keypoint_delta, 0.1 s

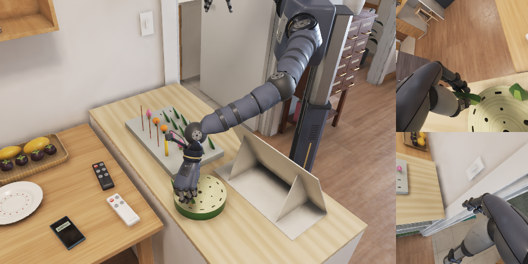R 109 504 1662, 0 100 0, -100 0 6, 96, tips 15 -12 123, 21 106 124, 4 106 125, -13 107 122, -28 104 102. L -20 845 768, 22 97 6, 50 -17 85, 6, tips 15 -35 125, 24 -55 126, 7 -57 125, -10 -40 62, -21 -39 57. Base. Camera 959, 1 60 80, 100 -2 0

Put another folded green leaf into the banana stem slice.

R500500500 L499500500497501495503499506t500495498i500502500m500501499r500500500l500500500 B500500500
